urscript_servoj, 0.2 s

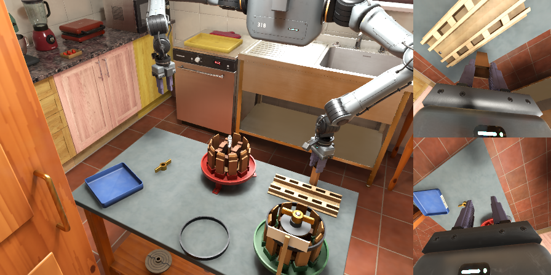R joints 103 82 -120 122 -75 -8 56, 335 -416 1101, 0 0 -100, -95 30 0, 40. L joints 71 55 -124 111 -45 -26 -85, 299 295 907, 0 0 -100, -69 -72 0, 33. Torso joints 782. Base. Camera 1360 367 1731, -72 -40 -58, -48 87 0
servoj([1.7954, 1.4372, -2.0885, 2.1357, -1.3019, -0.1310, 0.9750]) # right
rq_move(148) # right
servoj([1.2459, 0.9610, -2.1723, 1.9442, -0.7829, -0.4598, -1.4838]) # left
rq_move(165) # left
set_torso([0.782])
set_base([0.000, 0.000, 0.0000])

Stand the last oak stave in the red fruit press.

rq_move(254) # left
set_base([0.000, 0.000, 0.0001])
